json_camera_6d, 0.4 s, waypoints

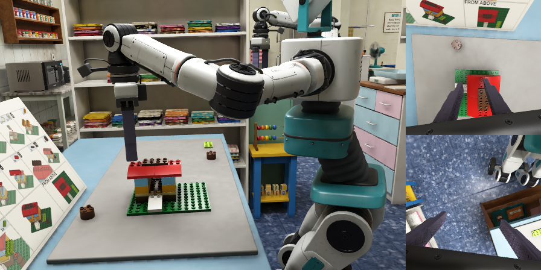R 252 -254 1536, 3 97 25, -42 24 -88, 128. L -169 40 824, 3 97 25, -23 -24 94, 48. Base. Camera 1222, -3 -97 -25
{"right": {"position": [0.252, -0.254, 1.536], "rotation": [0.906, 0.079, -0.415, -0.422, 0.237, -0.875], "gripper": 0.128}, "left": {"position": [-0.169, 0.040, 0.824], "rotation": [-0.973, 0.088, -0.215, -0.230, -0.240, 0.943], "gripper": 0.048}, "base": [0.000, 0.000, 0.000]}

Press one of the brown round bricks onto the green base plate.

{"right": {"position": [0.252, -0.254, 1.536], "rotation": [0.906, 0.079, -0.415, -0.422, 0.236, -0.875], "gripper": 0.128}, "left": {"position": [-0.245, 0.091, 0.782], "rotation": [-0.845, 0.154, -0.512, -0.534, -0.192, 0.823], "gripper": 0.048}, "base": [0.000, 0.000, 0.000]}
